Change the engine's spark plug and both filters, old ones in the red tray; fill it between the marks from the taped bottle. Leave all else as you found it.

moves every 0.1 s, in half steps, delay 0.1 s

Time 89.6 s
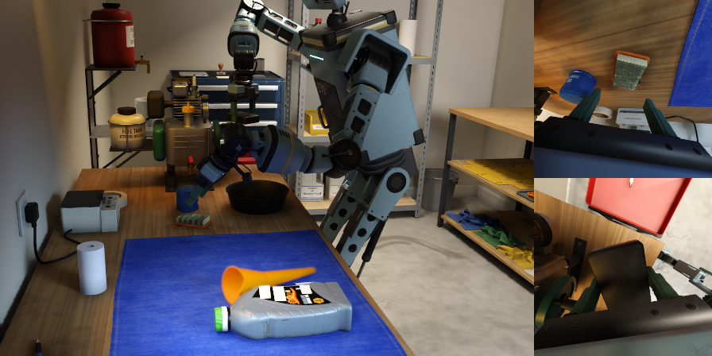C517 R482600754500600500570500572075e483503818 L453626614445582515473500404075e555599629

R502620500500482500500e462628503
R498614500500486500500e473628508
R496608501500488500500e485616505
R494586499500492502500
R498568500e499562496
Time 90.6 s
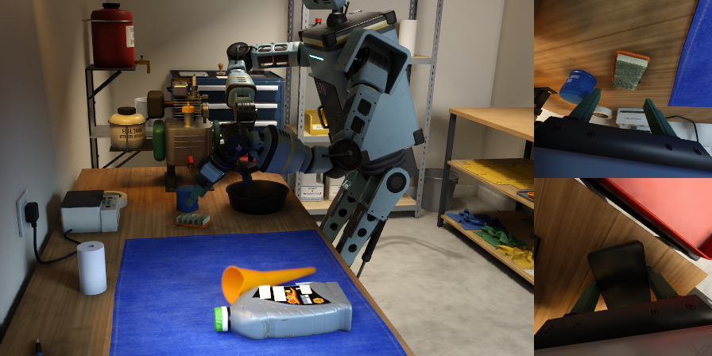C517 R483643753500600500557501582075e475546818 L453626614445582515473500404075e555599629

hold
R500500500500500500500
hold
hold
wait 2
R500500500500500500520
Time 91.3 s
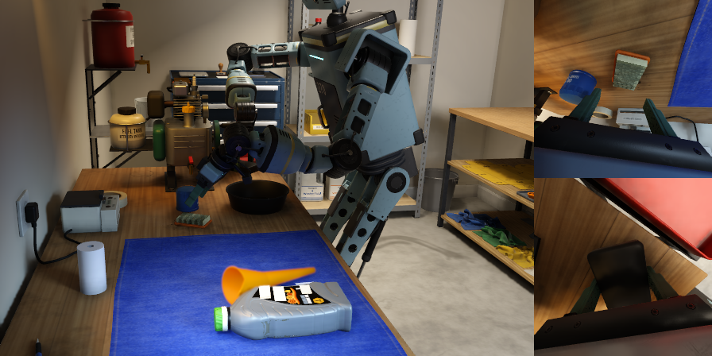C517 R483643753500600499557501582075e475546818 L453626614445582515473500404075e555599629

hold
hold
hold
R500494500
R500482500
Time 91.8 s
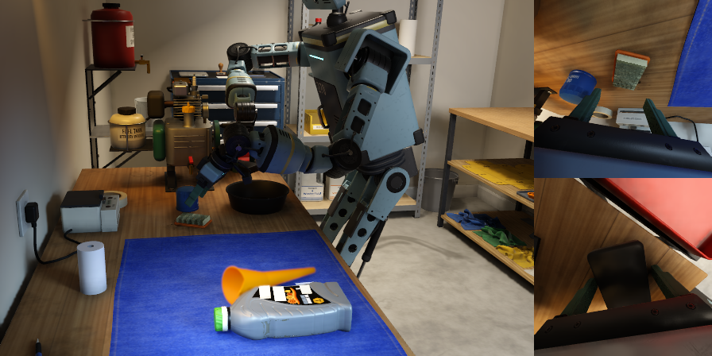C517 R483643753500600499557501582095e475546818 L453626614445582515473500404075e555599629

R500462500500498498500
R502440500500494498500
R502416500500482500500
R506396501500466500500e506426518
R504382501500454500500e510418517
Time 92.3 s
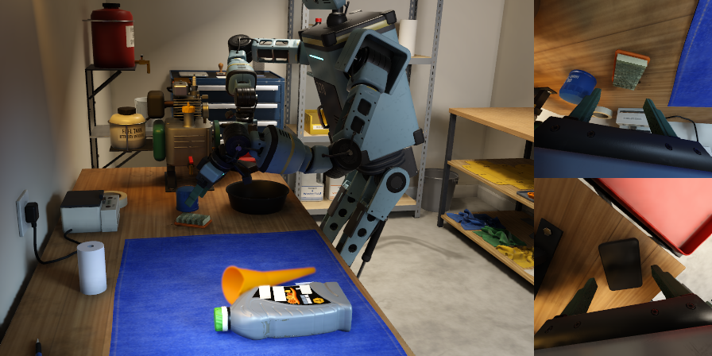C517 R483627754500600500548500588095e476538821 L453626614445582515473500404075e555599629

R500378502500446500500e516424520
R492380500500442498473e518434527
R484380498500438498500e520440521
R478384497500436500500e520448521
R472390497500434500500e517460514
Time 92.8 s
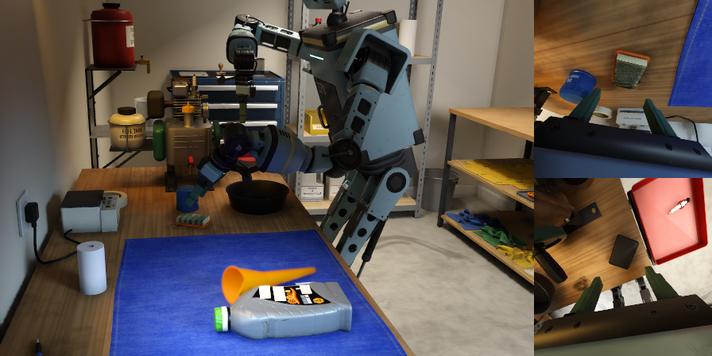C517 R481594754500600500496500600069e480518828 L453626614445582515473500404075e555599629

R462396495500432498500e513468507
R454406493500432498500e508474500
R450418492500432500500
R442422492500432502500
R434434493500432500500
